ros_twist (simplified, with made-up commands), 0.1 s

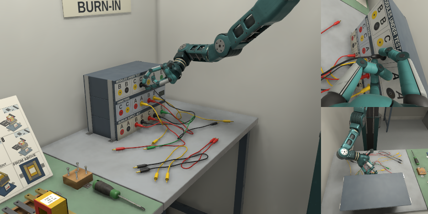R 644 10 1060, 59 68 -44, 81 -51 30, 30, tips 0 30 106, 17 10 153, -17 10 153. Base. Camera -183 1079 1441, 55 -77 -34, -82 -58 -1

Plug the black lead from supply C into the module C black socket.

twist: {linear: {x: -0.022, y: 0.011, z: -0.009}, angular: {x: -0.06, y: -0.07, z: -0.09}}
gripper: {position: 0.030}
thumb: {thumb_x: 0.000, thumb_y: 0.000, thumb_z: 0.000}
index: {index_x: 0.000, index_y: 0.000, index_z: 0.000}
middle: {middle_x: 0.000, middle_y: 0.000, middle_z: 0.000}
cmd_vel: {linear: {x: 0.000, y: 0.000}, angular: {z: 0.00}}
